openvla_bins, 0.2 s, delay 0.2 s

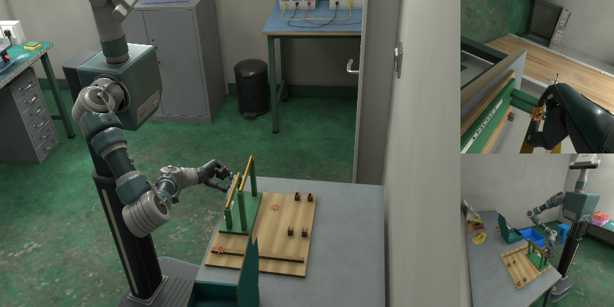R 9 100 1679, 94 34 -4, 24 -58 78, 19, tips 17 23 107, 18 69 108, 6 45 63, -10 43 56, -22 41 51. Base. Camera 1938, -10 -81 -58

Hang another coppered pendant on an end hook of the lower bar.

129 129 129 128 128 128 11 128 125 129 127 132 130 128 128 128 128 128 128 128 128 128 128 128 128
